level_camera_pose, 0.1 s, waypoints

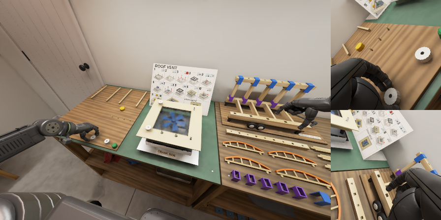R 477 314 289, 0 100 0, -34 0 94, 46, tips 13 -1 105, 13 79 105, 5 36 62, -8 34 55, -18 33 50. L -398 515 343, 0 100 -1, -51 -1 -86, 32, tips 13 -17 104, 20 -62 106, 5 -62 105, -9 -34 55, -18 -33 49. Base. Camera 543, 0 68 73, 100 0 0
R619579322500600500466500594046t500500500i500500500m500500500r500500500l500500500 L401629336500600499449499414032t500500500i500500500m500500500r500500500l500500500 B500500500

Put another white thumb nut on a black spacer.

Rt500501500i500499500 L401629336501600500450500413023t500496500i500506499m500504500 B500499500
